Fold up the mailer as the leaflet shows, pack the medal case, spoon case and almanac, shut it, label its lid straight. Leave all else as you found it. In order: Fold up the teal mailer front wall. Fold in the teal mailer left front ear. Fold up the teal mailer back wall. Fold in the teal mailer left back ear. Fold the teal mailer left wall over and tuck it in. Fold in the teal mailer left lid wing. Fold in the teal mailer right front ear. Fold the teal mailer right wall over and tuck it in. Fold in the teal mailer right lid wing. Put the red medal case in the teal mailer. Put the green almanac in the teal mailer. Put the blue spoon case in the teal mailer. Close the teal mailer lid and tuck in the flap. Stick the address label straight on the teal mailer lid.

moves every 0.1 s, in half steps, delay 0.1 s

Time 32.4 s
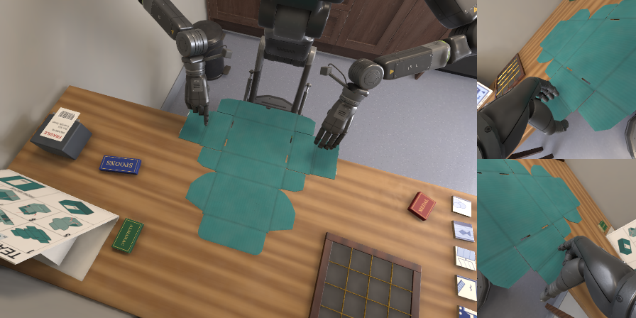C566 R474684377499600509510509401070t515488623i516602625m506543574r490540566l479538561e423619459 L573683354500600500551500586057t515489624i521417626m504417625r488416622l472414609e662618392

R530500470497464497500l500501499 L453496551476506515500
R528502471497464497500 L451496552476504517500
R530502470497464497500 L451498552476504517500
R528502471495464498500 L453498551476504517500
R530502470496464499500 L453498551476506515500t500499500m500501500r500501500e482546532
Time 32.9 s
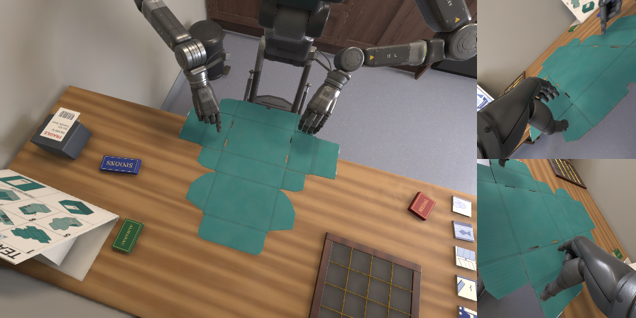C566 R482685369499600506542506409069t515488623i516601625m506543574r490540566l479539560e425620450 L560682366485597480553525581056t515489624i521418626m504418625r488417622l472415609e659629399

R528502471497462499500 L453498551476506515500e478546534
R528502471497462497500i500504499 L452498549475506518500i500501500l500501500e476548539
R528502471497464497500 L452500549475504518500e473548544
R528502473497464499500 L452500549476504515500
R528502471497464499500t501500500 L452500549476506515500
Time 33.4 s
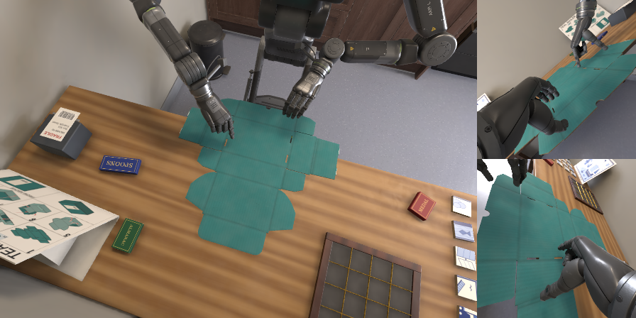C566 R489686361499600503569503428070t515489623i516604624m506543574r490540566l479539560e429620440 L547682379470587461551549571054t515488624i521419626m504419625r488418622l472416609e654641409

R528504471497462499500t500501500i499500500 L454506544478506515500t500499500i500501500m500501500r500501500
R530502470497462497500 L464522535483504513500
R526504473497466497500t499500500 L473540520490502508500l500501500
R521508477497472499500 L482550509
R515514484498478501500 L489550498498500501500e478512499
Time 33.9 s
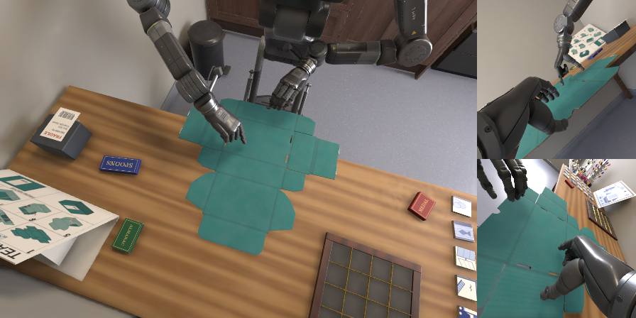C566 R496687354501600501588500453069t515490623i515604624m506543574r490540566l479539560e436622429 L537687387460577450547564561053t516487624i521419626m504419625r488419622l472417609e646650418

R512522491498484501500 L490538484
R507528495499490503500 L490522474
R504530501501492502500 L491508469
R504524501501494502500 L493492469502498499500l500499500
R503520501501496502500i501500500 L494468477507494495500
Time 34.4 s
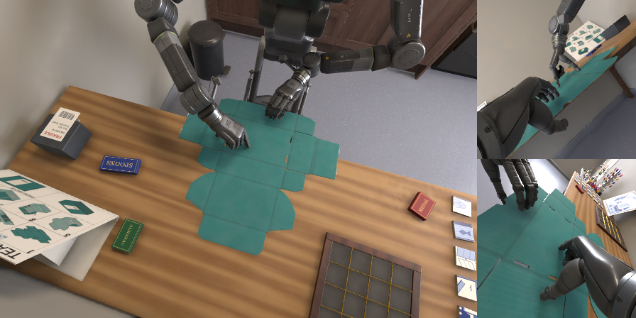C566 R498693352500600500593500464071t515488623i514604624m506543574r490540566l479539560e442625424 L534695382460577449547564560053t516487624i521419626m504419625r488419622l472417609e642652417

R501522502 L494450483514490491500t499501500i500499500m500499500r500499500l500498500
R499522503503498503500t499503501 L492442477519488487500e483502476
Ri502502500 L490442467522486485500t500501500i500497500m500497500r500497500l500498500e470504464
Rt498504501e502500495 L488448455526484484500
Rt498505501 L485458448528482483500t500500501i500495500m500495500r500495500l501499500
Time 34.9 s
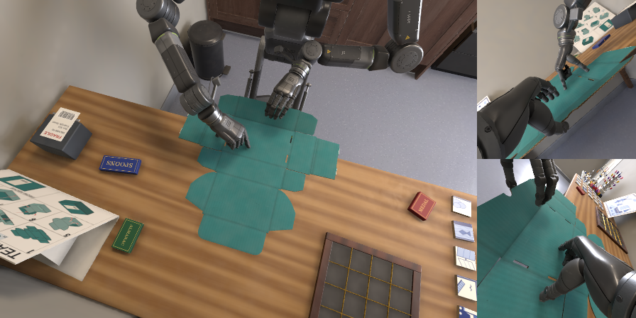C566 R499693352500600500594500465071t516487623i514603624m506543574r490540566l479539560e443625424 L533683376473587458546550573061t515493624i521417626m504417625r488417622l472414609e638653412

L482468440530484483500l501499500
Rt497505501i502501500 L482478434530486483500t500499501i500495500m500495500r500495500l500496499
R501522504i503501500 L482488428529488485500t501497501i500496500m500496500l500495499
Rt497506501 L481500426526488489500t501499501i500494500m500494500r500494500l500494498
L481512426522492490500r500496500l500495499e454484455
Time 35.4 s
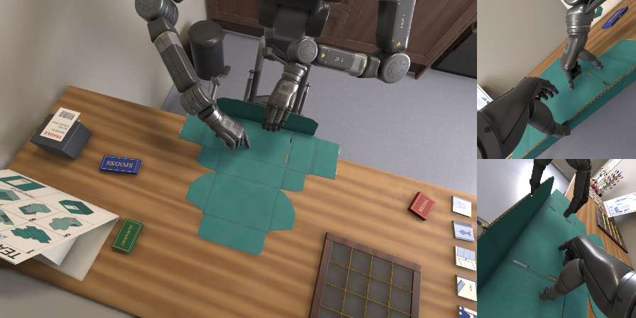C566 R499693352500600500594500465071t516488623i514604624m506543574r490540566l479539560e442625423 L529677362490597479541523588076t514502624i521410626m504411625r488410622l472409608e623653400

L481522430518496491500t501497501i500496500m500495500r500495500l500496498e462482461
L485532435512496493500t501494501l500497499e470486470
Rt496506501 L488538445509498497500i500498500r500497500
L491534458506498498500t502493501m500499500r500499500
Rt495506501 L496524472502498499500t502493501
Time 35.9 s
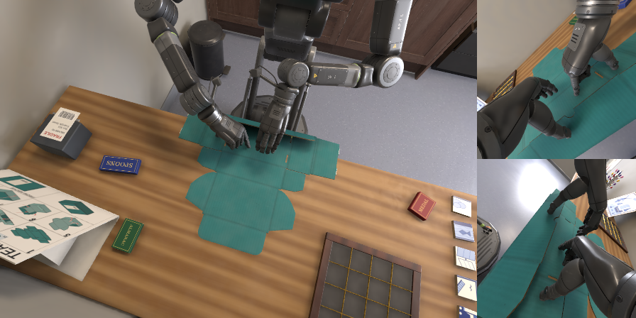C566 R498693351500600500594500465070t516489623i515604624m506543574r490540566l479539560e442624423 L525683348497600493540507591086t514507624i521405626m504405625r488404622l472404607e613650391

Lt502489502
Lt502486502
Ri503500500 Lt502485503
Lt502483503
Lt503482503
Rt495506501 Lt503480503
Lt503478503
Lt503477503
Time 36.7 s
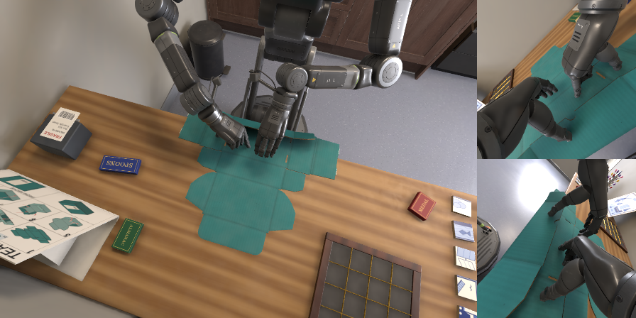C566 R499693352500600500594500465070t515488623i515603624m506543574r490540566l479539560e442625423 L524684347497600495540505592090t514510623i521405626m504404625r488404622l472403606e612649390

Lt503476502
Lt503475502
Ri504502500 Lt503474502
Lt503475502
Lt504474502
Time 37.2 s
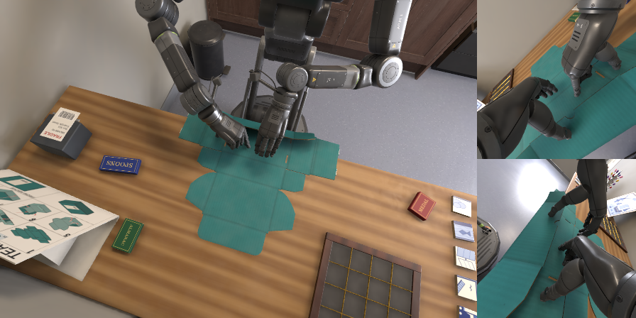C566 R499693352500600500593500465071t515488623i515603624m506543574r490540566l479539560e442625423 L524684347498600495540505592087t514507623i521405626m504404625r488404622l472403606e612649390

Ri504501500
L503504497494498502500t504473502
L509496507491498503500t504472501
Rt495506501 L515482524485498505500t504473501
L520468542482498509500
L532470552476498511500t502486500
